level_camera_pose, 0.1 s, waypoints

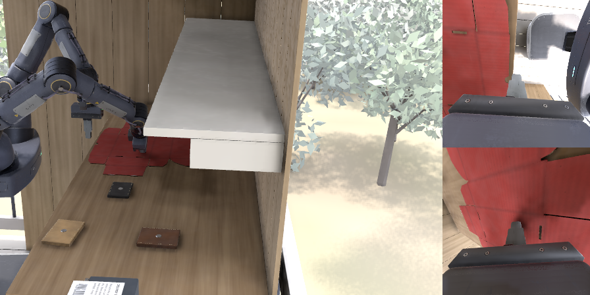R -255 821 1950, 0 81 58, 0 58 -81, 0. L -465 787 1986, 1 100 0, -100 1 2, 0. Base. Camera 836, 2 38 93, 100 -5 0
R436705737500581558500558419000 L384697746501600500400501502000 B500500500

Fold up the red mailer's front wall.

R436709737501582557499557418000 L386707743500600499400500502000
